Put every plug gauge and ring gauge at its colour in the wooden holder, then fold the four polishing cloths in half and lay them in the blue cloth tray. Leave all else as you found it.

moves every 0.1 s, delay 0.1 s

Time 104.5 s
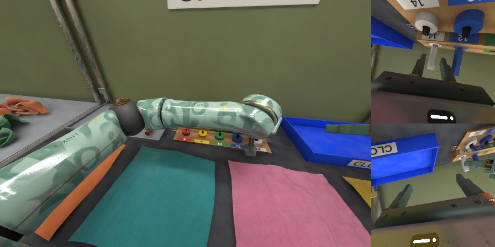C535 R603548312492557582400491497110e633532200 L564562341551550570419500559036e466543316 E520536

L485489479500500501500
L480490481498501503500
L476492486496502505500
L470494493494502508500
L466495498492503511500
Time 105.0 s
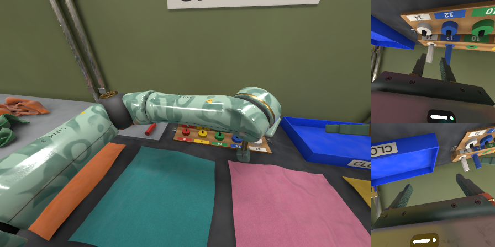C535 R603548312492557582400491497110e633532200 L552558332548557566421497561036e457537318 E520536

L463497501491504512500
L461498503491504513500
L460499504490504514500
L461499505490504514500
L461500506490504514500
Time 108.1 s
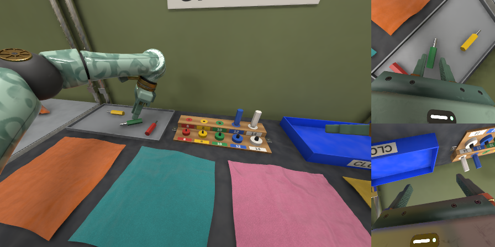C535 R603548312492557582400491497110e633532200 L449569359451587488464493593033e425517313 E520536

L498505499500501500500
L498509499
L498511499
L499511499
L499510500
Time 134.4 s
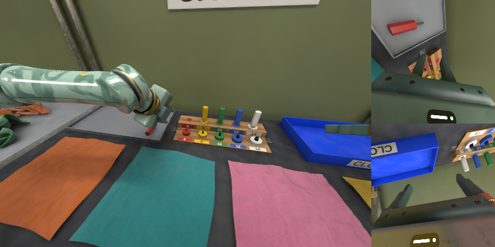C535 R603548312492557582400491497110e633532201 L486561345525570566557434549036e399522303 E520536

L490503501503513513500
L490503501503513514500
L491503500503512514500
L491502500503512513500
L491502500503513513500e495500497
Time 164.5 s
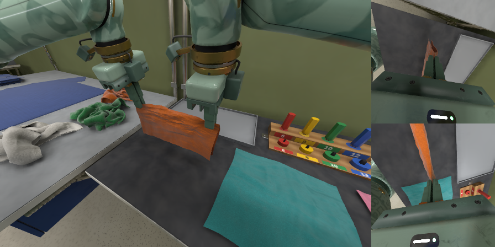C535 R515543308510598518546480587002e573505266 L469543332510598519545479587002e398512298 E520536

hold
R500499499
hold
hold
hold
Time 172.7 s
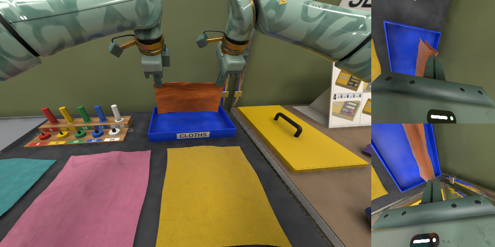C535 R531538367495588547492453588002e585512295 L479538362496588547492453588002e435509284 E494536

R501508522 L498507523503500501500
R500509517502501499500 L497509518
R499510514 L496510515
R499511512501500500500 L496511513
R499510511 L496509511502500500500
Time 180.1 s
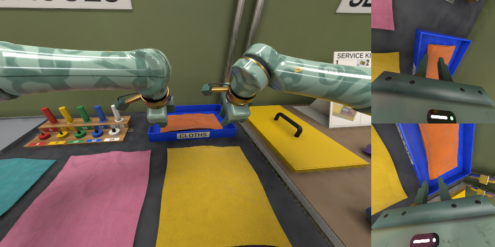C535 R534562342495589546492454588025e603524290 L483562339496588547492453588025e419511282 E494536

R511494444484501499500 L513493447484501499500
R511498442483502499507 L513498444483501499507
R512499441482502499500 L514500443482502499500
R512499443483501499504 L513499444482502499505
R510499449485501499500 L512499450484501499500
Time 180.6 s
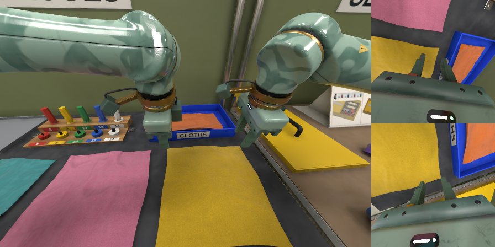C535 R541559310498599516494483598043e611520283 L490560307498599517494483598044e421501276 E494536

R508499457487501499503 L510499459487501499500
R506499468489501499500 L507499469490501499500
R505499477492501499500 L505499478493501499500
R503499487 L503500487496500500500
L502500495498500500503
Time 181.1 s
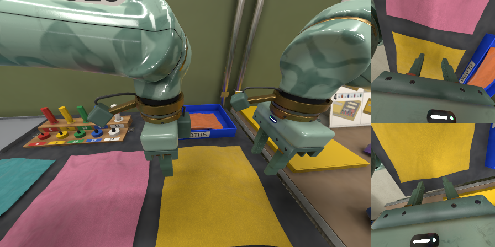C535 R545559295500600501496499600046e614521281 L493559293500600501495499600044e422499276 E494536

hold
hold
hold
hold
R500504499 L499504499
R500509499 L499509499
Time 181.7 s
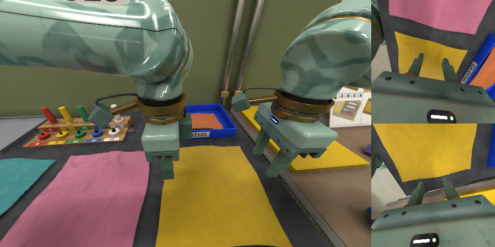C535 R545559294500600500496500600046e614521281 L493560292500600500495500600047e422499276 E494536

R500514500 L499514500
R500518500500499500500 L499518500
R500523499 L499524499
R500526499 L499527498500499500500
R501524499 L499525499
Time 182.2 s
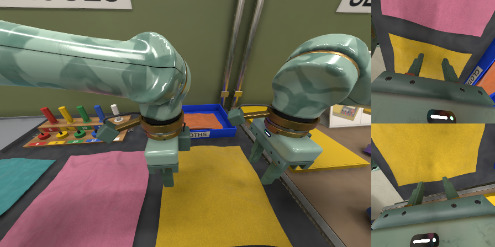C535 R545568294500600500495500600046e615525282 L493568292500600500495500600047e422504279 E494536

R501519499 L499520499
R500513499 L500513499
R499508499 L500508499
R500505499 L500506499
R500504499 L500505500
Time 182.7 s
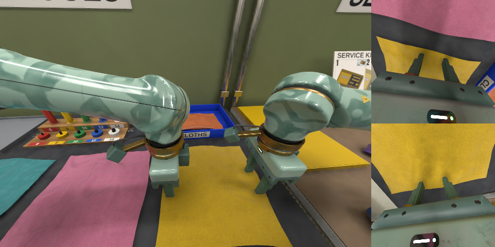C535 R545578294500600500495500600046e616531282 L493579292500600500494500600047e422510282 E494536

R500503500 L500503500
R500502500 L500501499
L500501499500500500497
L500501500500500500496
hold
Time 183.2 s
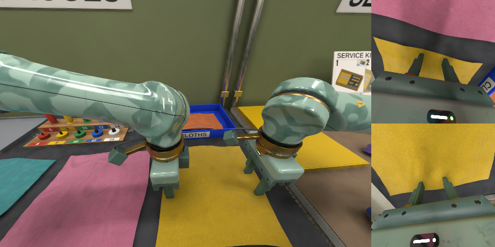C535 R545579295500600500495500600046e616531282 L493580292500600500494500600044e422510282 E494536

L500501500500500500503
hold
hold
R500501499500500500494 L500501500500500500497
R500501499500500500490 L500502500500500500490
hold
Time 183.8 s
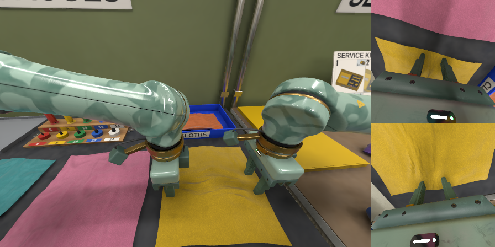C535 R545579294500600501495499600037e616531282 L493580292500600500494500600036e422510282 E494536

R500501500500500500497 L500502499500500500497
hold
hold
R500501500500500500495 L500502500500500500495
hold
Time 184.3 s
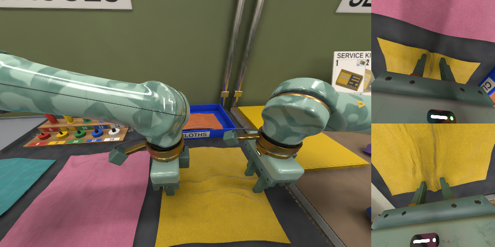C535 R545579295500600501495499600029e616531282 L493580292500600500494500600029e422510282 E494536

R500501500499500500496 L499502500500500500496
hold
hold
R500501499500500500496 L500502500501500500495
hold
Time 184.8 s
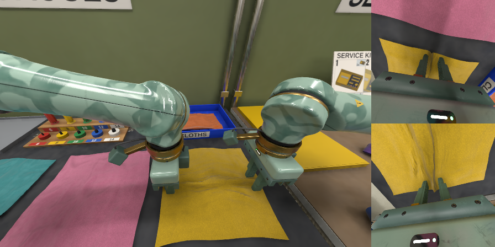C535 R545579295500600500495500600022e616531282 L493580292500600500494500600021e422510282 E494536

hold
R500501499500500500495 L500502500500500500496
hold
hold
R500501500500500500496 L500502500500500500495
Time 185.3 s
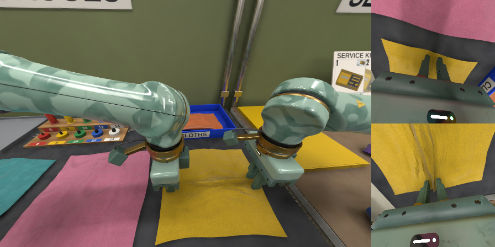C535 R545579295500600501495499600017e616531282 L493580292500600500494500600018e422510282 E494536

hold
R500501500500500500496 L499502501500500500496
hold
hold
R500501500499500500497 L500502501500500500497
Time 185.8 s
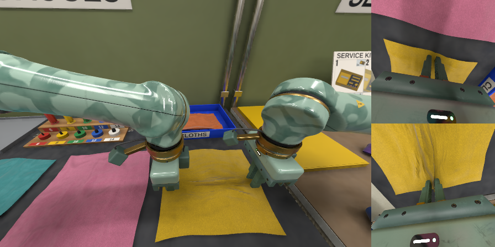C535 R545579295500600501495499600010e616531282 L493580292500600500494500600010e422510282 E494536

L500502501500500500497
R500501499500500500504
R500501499500500500495
hold
hold
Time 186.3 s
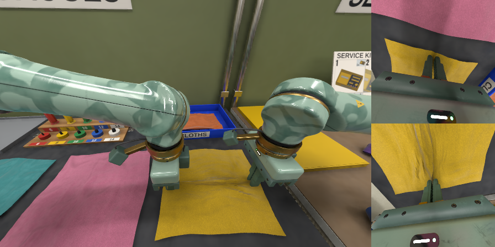C535 R545579295500600500495500600002e616531282 L493580292500600500494500600007e422510282 E494536

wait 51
R500499500 L500499500
R500496500 L500496500
R500491500 L500492500
R500487499 L500487500501500500495
R500484499 L500484499
R500482499 L500482499
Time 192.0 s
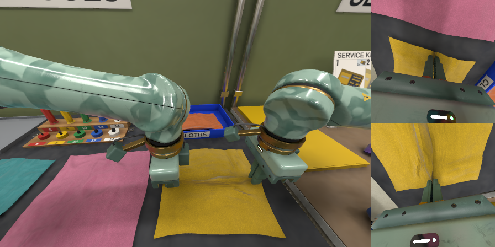C535 R545575294500600500495500600002e616529282 L493576292500600500494500600002e422507280 E494536

R500481500 L499481500
R500481500 L500480500
R500481500 L500480499
R500481500501500500500 L500480499
R500480500502500500500 L500480500502500500500
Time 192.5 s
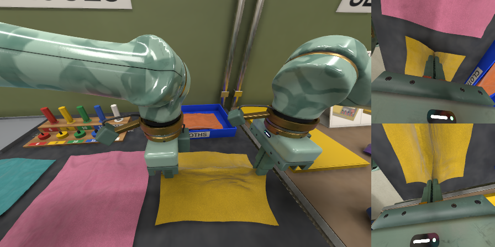C535 R545566294500600500495500600002e615524281 L493566292500600501494499600002e422502278 E494536

R500478501503500500500 L500478501503500500500
R500477501504500500500 L500477501504500500500
R500477502505500500500 L500477502504500500500
R499477505506500500500 L499476504506500501500e498494495
R499476508507500501500 L499476507508500501500e499495496
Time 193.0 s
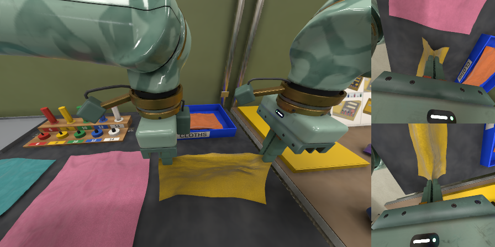C535 R545554295500600506495494600002e614518280 L492555293500600506494494600002e421496273 E494536

R499478509508500501500 L499479509508500501500e500496497
R500482509508500500500 L499481509507500501500e500499499
R500487508506500500500 L499486507506500500500e498501500
R499491505504500500500 L499491505505500500500
R500494502503500500500 L500494502
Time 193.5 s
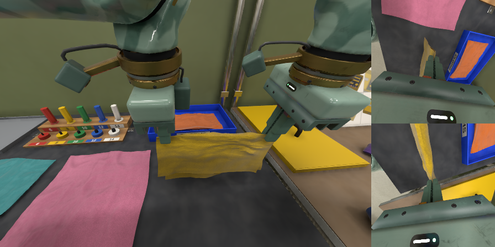C535 R544544300499598519495481598002e613512278 L492544297499598519494481598002e421495272 E494536

hold
L500500500
hold
hold
hold
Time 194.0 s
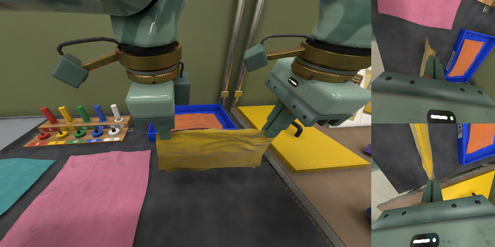C535 R544542301499598521495479598002e613512277 L492543298499598521494479598002e421494272 E494536

hold
hold
hold
hold
hold
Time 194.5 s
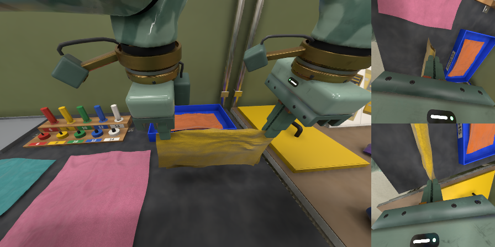C535 R544542301499598521495479598002e613512277 L492543298499598521494479598002e421494272 E494536

hold
hold
hold
hold
hold
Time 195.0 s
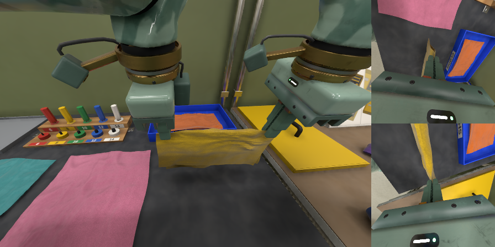C535 R544542301499598521495479598002e613512277 L492543298499598521494479598002e421494272 E494536

hold
hold
hold
hold
hold
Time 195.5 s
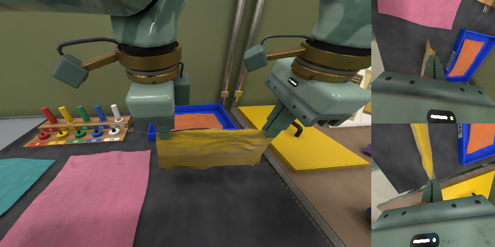C535 R544542301499598521495479598002e613512277 L492543298499598521494479598002e421494272 E494536

hold
hold
hold
hold
R498498505501500500500 L498498504501500500500
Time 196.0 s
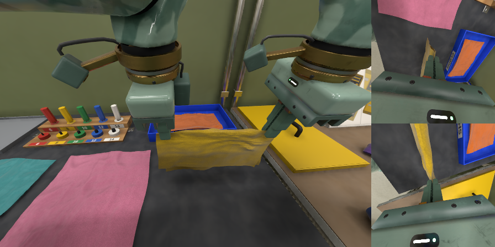C535 R544542301499598521495479598002e613512277 L492543298499598521494479598002e421494272 E494536

R497497511502500500500 L497497510502500500500
R495496518503499500500 L495496517503500500500
R494495524504499500500 L494494522504499501500
R493493530506499500500 L492493528506499501500
R492491535507499501500 L490492533507499501500
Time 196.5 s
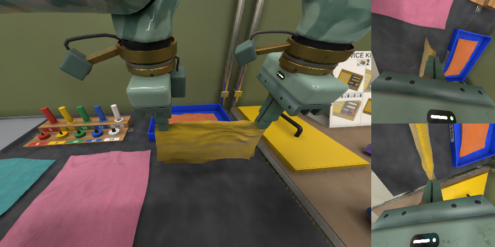C535 R542541308498597524494476597002e610511279 L490541305498597524494475597002e421496273 E494536

R491491538507499501500 L489491536506498500500
R491492539506499500500 L490491536506498500500
R492493538506499500500 L491493536507499501500
R493494538507499500500 L491494536507499501500
R494496536506499500500 L493495535505499501500
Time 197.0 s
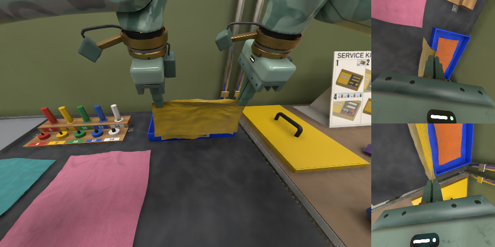C535 R537537328497594534492466594002e603509284 L485537324497594535492465593002e422500276 E494536

R495497535505500500500 L494497534505500500500
R496499535505500500500 L494499534505500500500
R496499535505500500500 L494500534504500501500
R497500534504500501500 L495499534504500501500
R498500534504500501500 L496499534505500501500
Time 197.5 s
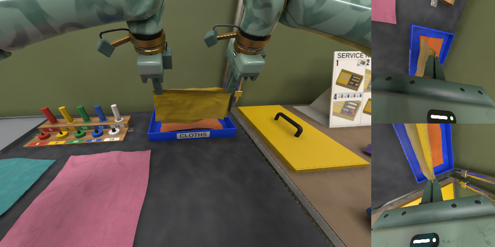C535 R534536348496591542492458590002e595509289 L482537343496591541492459591002e426505281 E494536

R498500534504500500500 L495500534505499501500
R498501534504500500500 L495501534504499500500
R498503533504500500500 L495503533504500500500
R498505530504500500500 L495505530504500501500
R499507524 L496506524
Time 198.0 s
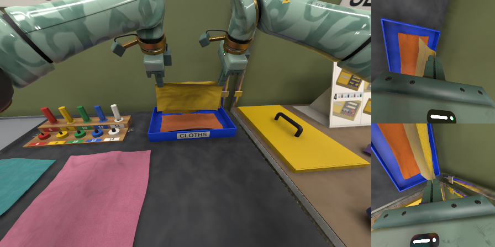C535 R532537366495588546492453588002e586512294 L480538361496588547492453588002e435512285 E494536

R500508518502501500500 L497506518
R500508514 L497507515502500500500
R500509513 L497509513
R501509511501500499500 L497509511502499501500
R501507509 L498507509
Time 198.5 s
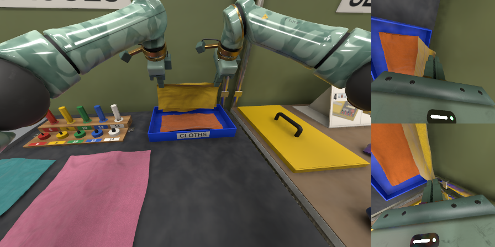C535 R531542376495587549492451587002e580515297 L479542372496587549492451587002e442516287 E494536

R501505507 L498504506
R501504505501501500500 L498502504
L498501502
L499499501
hold
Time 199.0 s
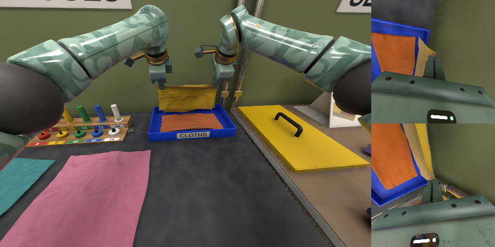C535 R530545380495587550492450586002e578517298 L479545375495587550492450586002e445518288 E494536

hold
hold
hold
hold
hold
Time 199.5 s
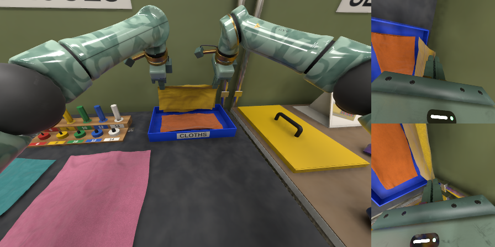C535 R530545380495587550492450586002e578517298 L479545375495587550492450586002e446518288 E494536

hold
hold
hold
hold
hold
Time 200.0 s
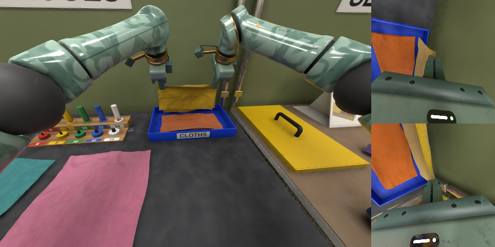C535 R530545380495587550492450586002e578517298 L479545375495587550492450586002e446518288 E494536

hold
hold
hold
L498499499
R502500499 L499501499
R502502498 L499502498
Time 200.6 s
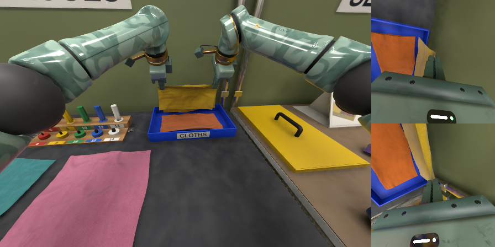C535 R530545380495587550492450586002e578517298 L479545375495587550492450586002e445518288 E494536

R502505498 L499504498
R502507497 L499506497
R502509494 L499508494
R502509491 L499509491
R502509488 L499509488500500500500
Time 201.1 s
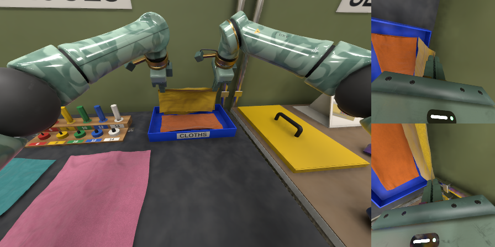C535 R531548378495587550492450586002e581519298 L479549374495586550492450586002e440520289 E494536

R503510487500500500500 L500509487
R503511486 L500510486e483499498
R503512486 L500512486
R503512485 L500512485
R503513485 L500512485
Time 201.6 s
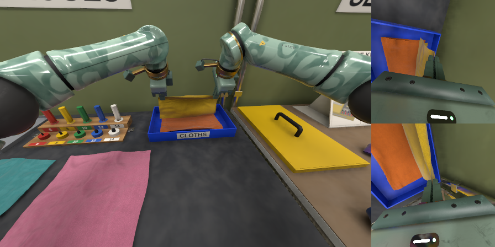C535 R531554372495586550492449586002e588522297 L479555367495586550492449586002e431521288 E494536

R503513485 L500512486
R502513486 L500512486
R502513486 L500512486
R503513486 L500513486
R503513486 L501513486
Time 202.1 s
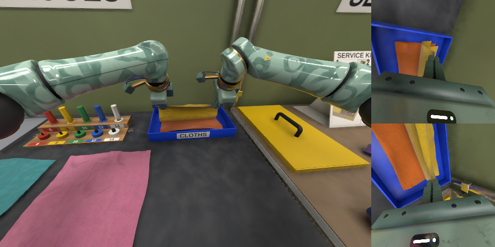C535 R532561365495586550492450586002e593525296 L480561361495586550492450586002e426522288 E494536

R502513486 L501512486
R502511487 L500511487
R502510487 L500510488
R502510488499500500500 L500509488
R502509489 L500509489499500500500
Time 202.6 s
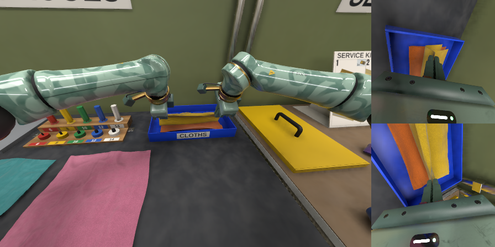C535 R532567359495586550492450586002e598528294 L481568354495586550492450586002e422524287 E494536

R502509489 L500509489
R502509489e506507498 L500509489
R502508490499501500500e504507499 L501507490
R502506492 L500506492499500500500
R502504493 L500504494
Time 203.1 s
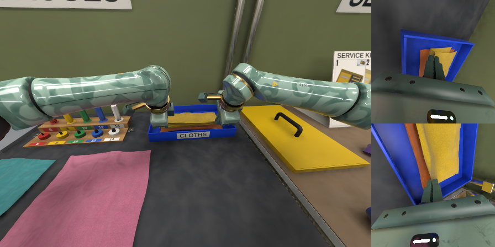C535 R533573353495587549492451587002e601531293 L481573349496587549492450586002e419526286 E494536

R501503495 L500503495
R501501497
R501500498
hold
hold
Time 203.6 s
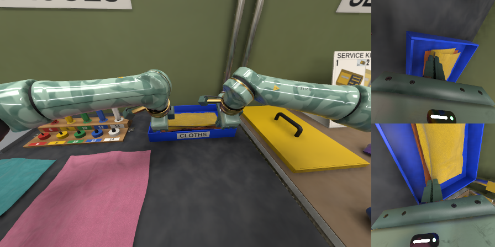C535 R533574352495587549492451587002e601531293 L481575347496587549492451587002e419526286 E494536

R501499499499499499500 L499499498498499500500
R501500499498499499500 L500499496496498500500
R501500499497499500500 L500499494493498500500
R501500499496498500500 L500499492491498499500
R500499499496498499500 L501499491490498499500
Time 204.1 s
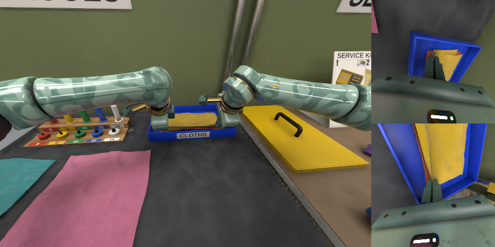C535 R533574352494589546490454588002e601531293 L481575346495591541490458590002e420525287 E494536

R500499498497498499500 L501499491490498499500
R501499498497498500500 L500499493492498499500
R501499499 L500499494494498499500
hold
R500500499500500499500
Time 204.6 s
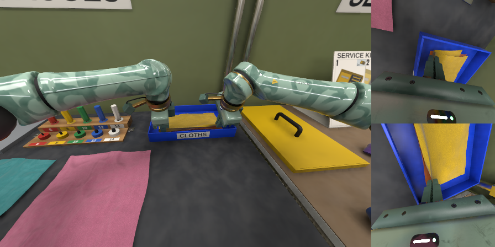C535 R533574352493591541487459590002e600531294 L482575343496596528486472595002e422524287 E494536

hold
hold
R501498499500500500515 L500498499500500500515
R501497499
hold
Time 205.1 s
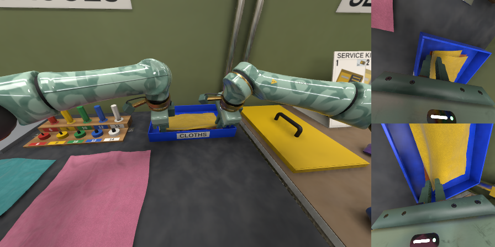C535 R533574352494591541487459590017e600531294 L481574343496596528486472595017e423524287 E494536

hold
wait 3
R500497499 L500497499
R500495498 L500495498
R500493496 L500492497
R501491495 L501490497
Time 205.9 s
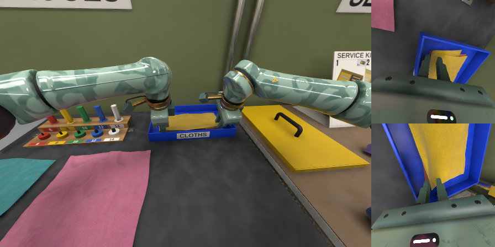C535 R533573351494591541487459590017e600530294 L481574342496596528486472595017e423523287 E494536

R501487495 L501487496
R501483495 L501483496
R500475493 L500476495
R497472491499500500503 L498472493499500500503
R487476483497500500500 L488475485498500500500
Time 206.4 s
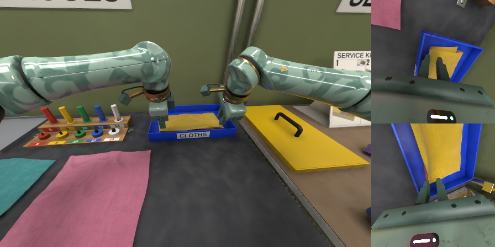C535 R533563348494591541487459590017e600524292 L482564340496596528486472595017e423517285 E494536

R475484474495501499504 L476483476497501500506
R467492468494501499500 L468492470496501499500
R464498466493501499503 L464498467495501499504
R464500466493501499500 L463501466495501500500
R463500466493501499504 L463501466495501500504
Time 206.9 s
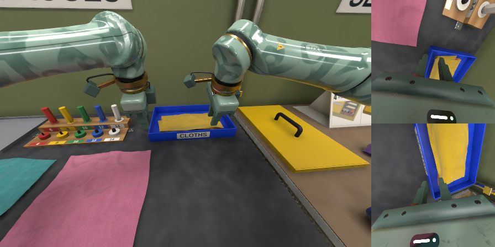C535 R520558335495595532488468594027e591519295 L469558328497597523487477596027e409513278 E494536

R463500465493501500500 L463501466494501500500
R463500466493501500504 L463502466494500500504
R463500466493501499500 L463502466494500500500
R463500466493501499503 L462501466495501499503
R464500465493500500500 L463501466495501499500
